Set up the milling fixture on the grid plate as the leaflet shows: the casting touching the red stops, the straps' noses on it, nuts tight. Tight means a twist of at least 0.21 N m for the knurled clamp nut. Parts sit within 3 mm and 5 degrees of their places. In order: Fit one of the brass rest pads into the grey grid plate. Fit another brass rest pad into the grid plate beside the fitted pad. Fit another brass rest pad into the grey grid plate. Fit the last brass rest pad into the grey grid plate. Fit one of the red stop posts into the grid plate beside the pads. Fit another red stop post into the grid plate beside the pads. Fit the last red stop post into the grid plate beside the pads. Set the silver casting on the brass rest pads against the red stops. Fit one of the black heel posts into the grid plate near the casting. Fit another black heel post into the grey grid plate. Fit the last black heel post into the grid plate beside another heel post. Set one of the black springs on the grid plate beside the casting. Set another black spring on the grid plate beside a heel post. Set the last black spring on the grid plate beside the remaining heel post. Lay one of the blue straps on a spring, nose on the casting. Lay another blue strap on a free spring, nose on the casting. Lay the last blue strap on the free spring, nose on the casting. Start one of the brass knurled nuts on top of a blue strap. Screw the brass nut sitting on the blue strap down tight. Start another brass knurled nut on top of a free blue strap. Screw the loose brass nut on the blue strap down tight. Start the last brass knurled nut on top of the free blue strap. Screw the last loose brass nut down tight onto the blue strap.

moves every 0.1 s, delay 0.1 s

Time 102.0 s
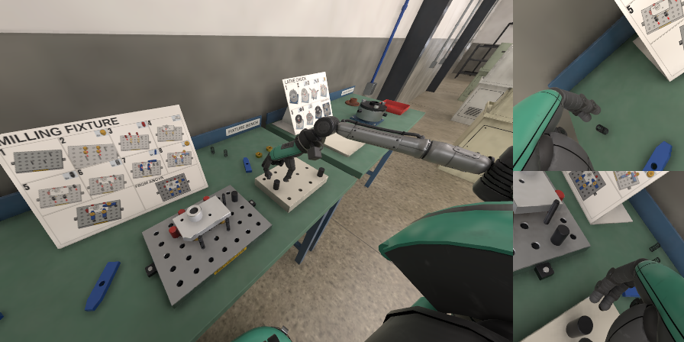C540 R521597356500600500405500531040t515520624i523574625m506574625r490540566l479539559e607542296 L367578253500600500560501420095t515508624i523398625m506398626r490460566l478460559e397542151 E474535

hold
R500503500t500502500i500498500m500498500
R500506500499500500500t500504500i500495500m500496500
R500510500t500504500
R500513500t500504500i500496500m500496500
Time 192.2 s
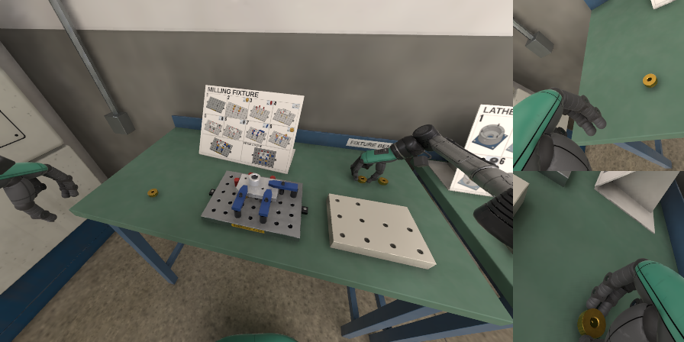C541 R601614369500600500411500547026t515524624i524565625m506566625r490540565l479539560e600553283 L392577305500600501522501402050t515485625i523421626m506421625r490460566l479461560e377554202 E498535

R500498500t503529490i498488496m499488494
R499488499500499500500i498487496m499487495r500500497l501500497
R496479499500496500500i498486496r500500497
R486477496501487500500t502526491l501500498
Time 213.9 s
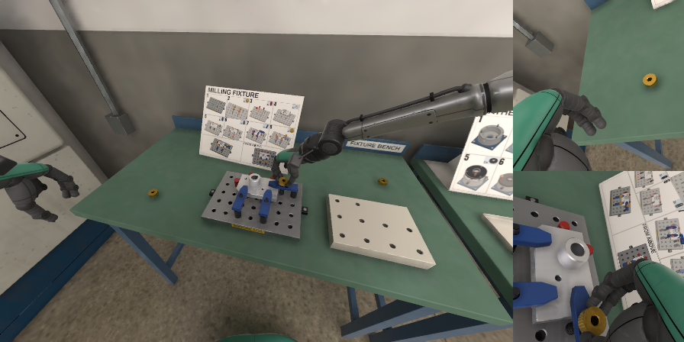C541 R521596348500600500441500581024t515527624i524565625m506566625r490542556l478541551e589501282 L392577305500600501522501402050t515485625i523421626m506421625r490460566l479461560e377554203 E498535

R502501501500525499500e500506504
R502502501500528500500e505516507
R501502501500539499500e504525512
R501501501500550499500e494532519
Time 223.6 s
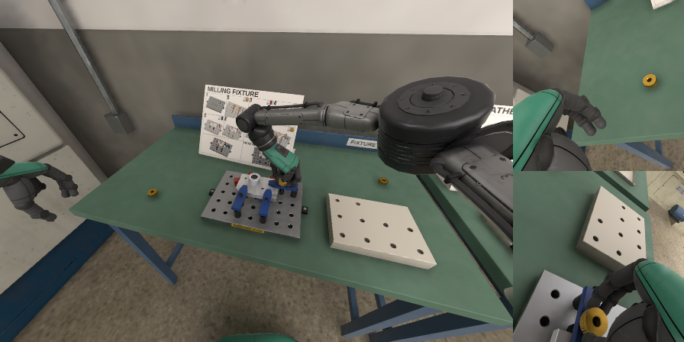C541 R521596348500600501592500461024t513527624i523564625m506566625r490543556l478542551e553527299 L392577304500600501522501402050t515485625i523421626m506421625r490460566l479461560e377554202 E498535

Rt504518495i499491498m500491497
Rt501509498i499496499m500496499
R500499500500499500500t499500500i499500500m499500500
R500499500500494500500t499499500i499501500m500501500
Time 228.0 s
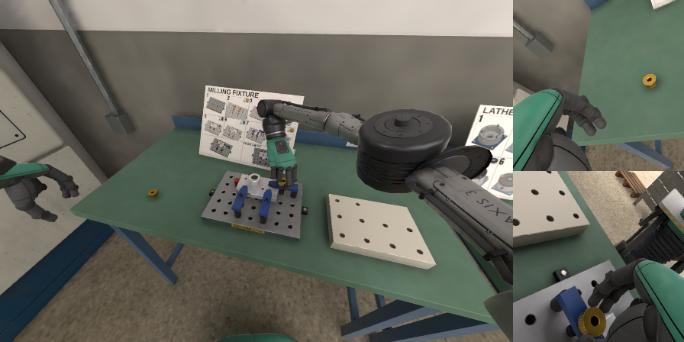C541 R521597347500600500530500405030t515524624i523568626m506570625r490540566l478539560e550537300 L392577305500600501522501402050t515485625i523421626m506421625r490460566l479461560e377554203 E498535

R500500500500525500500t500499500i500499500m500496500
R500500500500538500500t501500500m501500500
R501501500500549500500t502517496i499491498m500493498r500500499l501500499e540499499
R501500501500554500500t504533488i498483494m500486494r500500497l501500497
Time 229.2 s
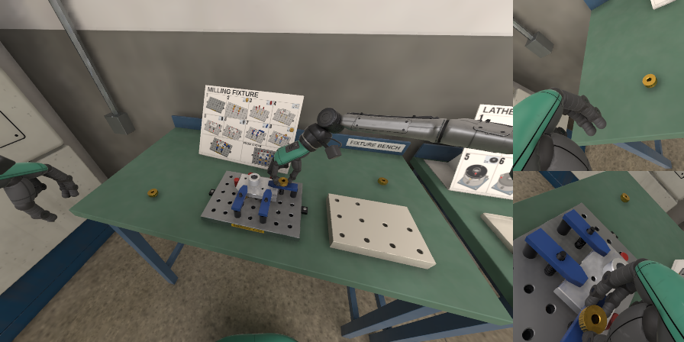C541 R521597348501600499402501520022t513528624i525565625m504565624r490540559l479540554e599525285 L392577305500600501522501402050t515485625i523421626m506421625r490460566l479461560e376554203 E498535

R500500500500533501500e498466492
R500500500500529500500
R500500501500528499500i496475490r500501499l500501498e473451498
R501500501500527499500t506537483i496477491m501483492r500501498e468455499
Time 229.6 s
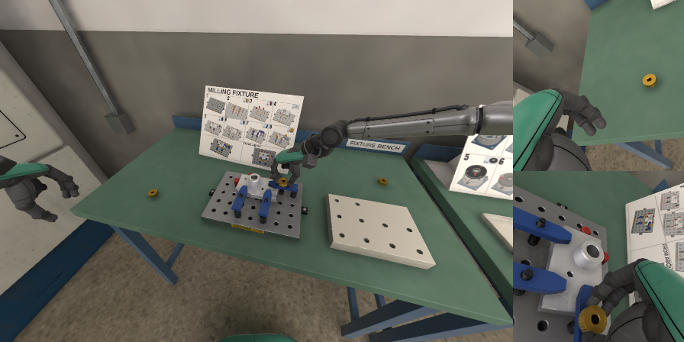C541 R521597348500600500421500561022t514528624i524566625m505565625r490540558l479540552e597514283 L392577305500600501522501402050t515485625i523421626m506421625r490460566l479461560e377554203 E498535

R501500500500525499500t507541480i496475490m501482491e477472499
R501500500500524500500t506534485i496479492m500485493r499501499l500501499e491492501
R501500500500524500500t505532487i496480493m500486494r499501499e502507503
R500500500500527500500t506537483i495477492m499483493r499502499e506517506
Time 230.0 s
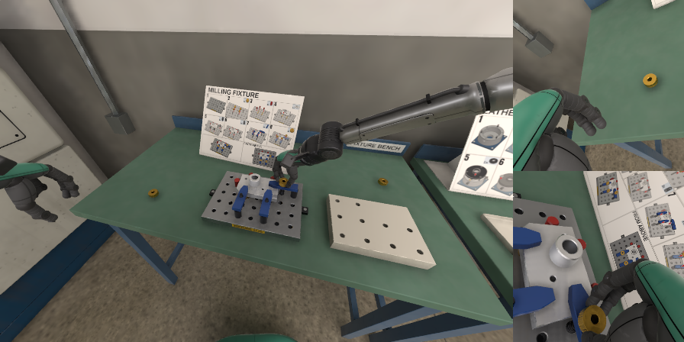C541 R521597347500600500452500588022t515528624i525566625m506565625r490542556l478542551e589503283 L392577305500600501522501402050t515485625i523421626m506421625r490460566l479461560e377554203 E498535

R500501501500538499500i496477492m500484493e504527512
R500500501500549499500i496477491e497534518
R500500502501554499500t506541480i495475490m500482492e481527522
R500500502501555499500
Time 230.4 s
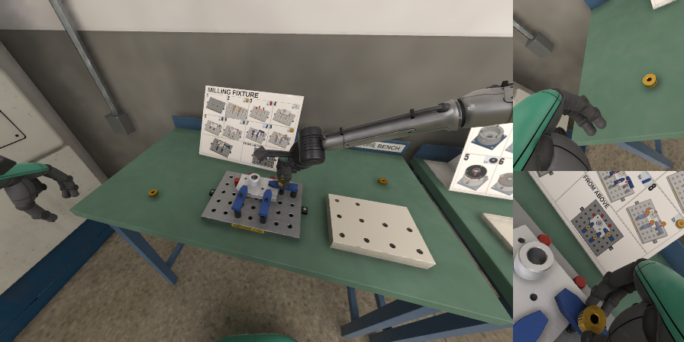C541 R521597348499600500501500600022t515528624i526565626m505565625r490543555l478542550e590512287 L392577305500600501522501402050t515485625i523421626m506421625r490460566l479461560e377554203 E498535

R501500502500555499500e457506520
R501500502500556499500t505542479i498475490
R501499502500556499500
R501499502500555499500e461518512
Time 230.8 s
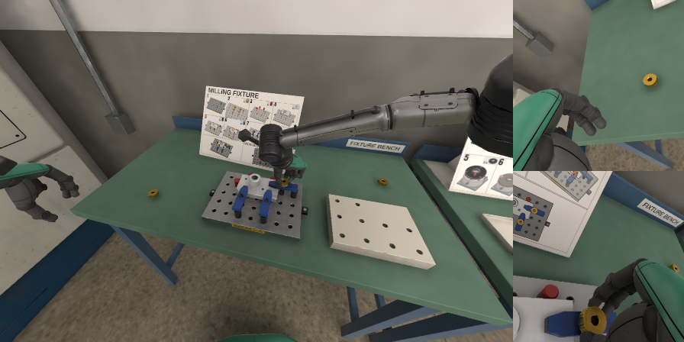C541 R521597348499600501574500567022t515527624i522566626m503563624r490543555l478542550e574517296 L392577305500600501522501402050t515485625i523421626m506421625r490460566l479461560e377554203 E498535

R501499502499555499500e460515509
R501499502500554500500
R501499501500545500500e475516504
R501499500499534500500t514542480m501480491
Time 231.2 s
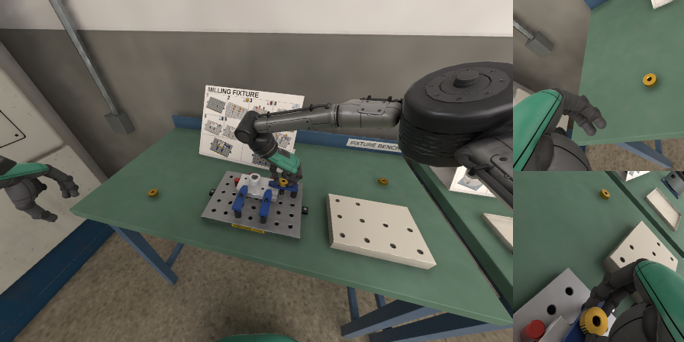C541 R521597348500600501600500492021t508528623i525563625m504565625r490543555l478542550e558524299 L392577305500600501522501402050t515485625i523421626m506421625r490460566l479461560e377554202 E498535

R501499499500519500500
R500498499500507501500t518542480m501479490
hold
Rt519542480
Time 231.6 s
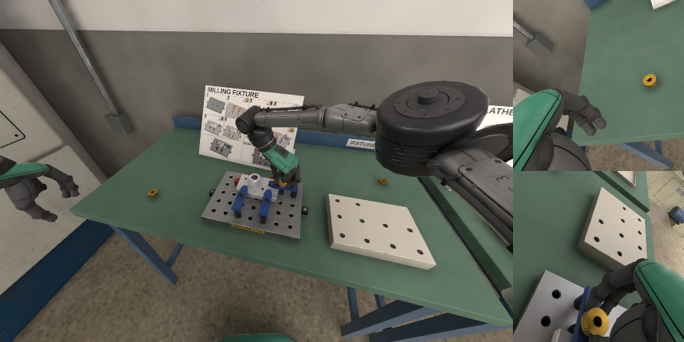C541 R521597348501600500592499462021t505528623i525562625m505566625r490543555l478542550e553528300 L392577305500600501522501402050t515485625i523421626m506421625r490460566l479461560e377554202 E498535

Rt520542479
hold
hold
R500497500t520543478i494478490
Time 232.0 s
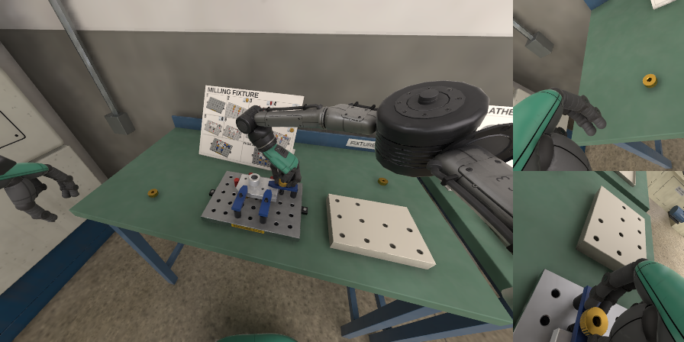C541 R521597348500600500592500462021t507528623i526562625m507566625r490543555l478542550e553528300 L392577305500600501522501402050t515485625i523421626m506421625r490460566l479461560e377554203 E498535

hold
Rt521543478
hold
hold
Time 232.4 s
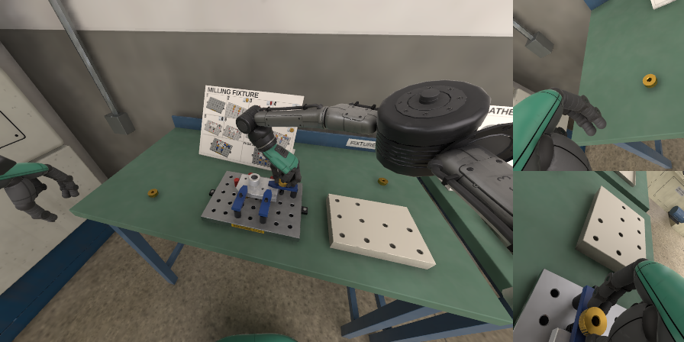C541 R521597348500600500593500462023t509527624i522565625m507565625r490543555l478542550e553528300 L392577305500600501522501402050t515485625i523421626m506421625r490460566l479461560e377554203 E498535

R500498502500500500500t511524493i499487496m499490496
R500498502500498500500t499500500i500499500m500500501
R500498502500494500500t499499500i500501500m500501500
R500498501500487500500t499499500m500502500
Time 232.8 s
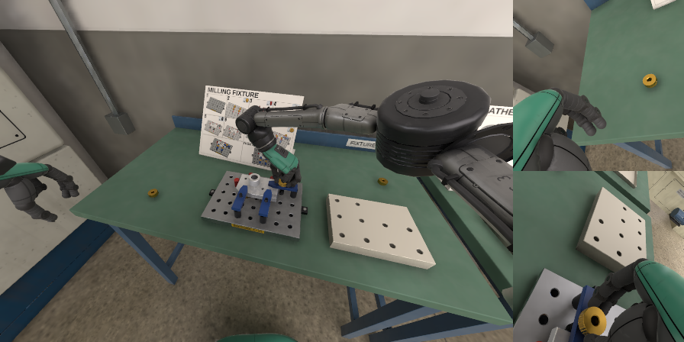C541 R521597348500600500593500464025t510526624i522566626m507566626r490543555l478542550e553528300 L392577305500600501522501402050t515485625i523421626m506421625r490460566l479461560e377554203 E498535

R500499501500476500500t500499499i500501499m500502499
R500500500500465500500t500498499i500502499m500502499e517482496
R500500499500457500500t502492500i500508500m500508500r500498504l500498503
R501500499500453501500t504493500i501507500r500499503l500499503
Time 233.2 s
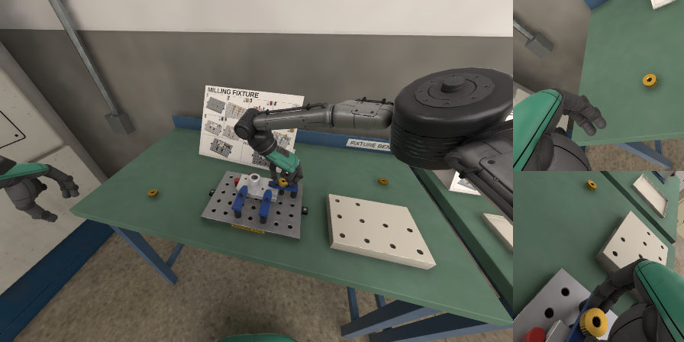C541 R521597348501600500600499506031t509523624i522568625m507570625r490543555l478542550e561521298 L392577305500600501522501402050t515485625i523421626m506421625r490460566l479461560e377554202 E498535

R501500499499452501500t505497501i501504500m499504500r500498507l501498506e532483491
R501500499500452500500i501500500m499499500r500499504l501499503
R500500499500451500500t502502500i501499500l501498504e535487487
R500500499499453501500r500500502l501499503
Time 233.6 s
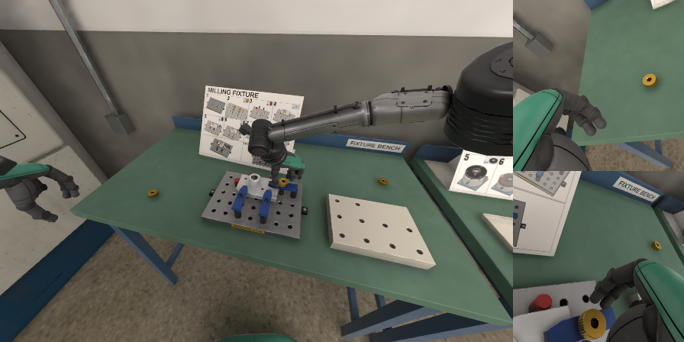C541 R521597348500600500576500565041t514519624i523574625m506575625r490541562l478540556e571516296 L392577305500600501522501402050t515485625i523421626m506421625r490460566l479461560e377554203 E498535

R500499499500461501500
R501499500500471501500r500500502e525497488
R501500500500484500500r500500502l500500501
R500500500500495500500l500500501
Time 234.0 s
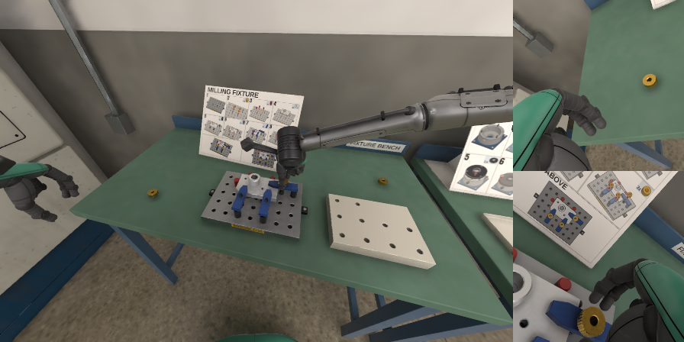C541 R520596348500600500527500596039t515520624i524573625m506574626r490541564l479539558e585513290 L392577305500600501522501402050t515485625i523421626m506421625r490460566l479461560e377554203 E498535

Rr500500502
hold
hold
hold
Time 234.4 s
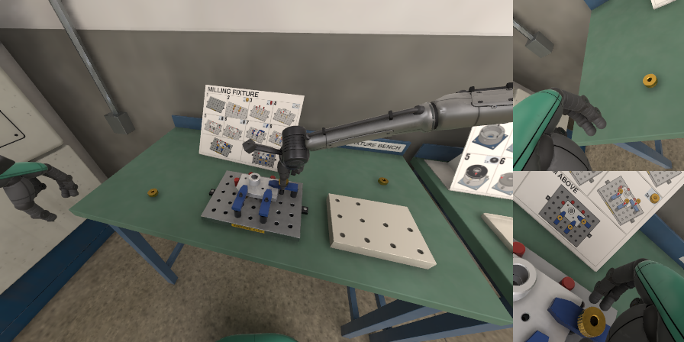C541 R521596348500600500522500597039t515520624i524573625m506574626r490541566l479539559e586513289 L392577305500600501522501402050t515485625i523421626m506421625r490460566l479461560e377554203 E498535

R501501500
hold
R501501500
hold
R500500500
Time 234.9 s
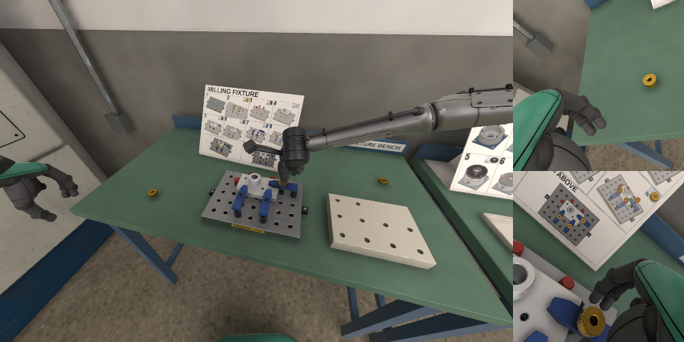C541 R521597348500600500523500597039t515520624i524573625m506574626r490541566l479539559e586513289 L392577305500600501522501402050t515485625i523421626m506421625r490460566l479461560e377554203 E498535

hold
Rt500504500i500496500m500495500
hold
Ri500496500m500494499
Rt500503500i500496500m500494499
Rt500499500i500496500m500495500
